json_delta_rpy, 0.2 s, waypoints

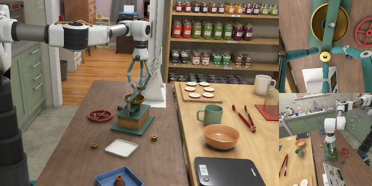R 688 9 180, 0 0 -100, -72 70 0, 38, tips 0 -26 199, 22 12 199, -21 13 199. Base. Camera 564 -1395 700, 8 93 -37, 100 -8 3

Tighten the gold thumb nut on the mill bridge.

{"arm": {"position": {"x": 0.4, "y": -0.7, "z": 0.8}, "rotation": {"roll": 0.1, "pitch": 0.0, "yaw": 37.0}, "grip": 0.19, "thumb": {"thumb_x": 0.0, "thumb_y": 4.0, "thumb_z": 0.0}, "index": {"index_x": -4.0, "index_y": -2.0, "index_z": 0.0}, "middle": {"middle_x": 3.0, "middle_y": -2.0, "middle_z": 0.0}}, "base": {"forward": 0.1, "left": 0.0, "turn_left": 0.0}}
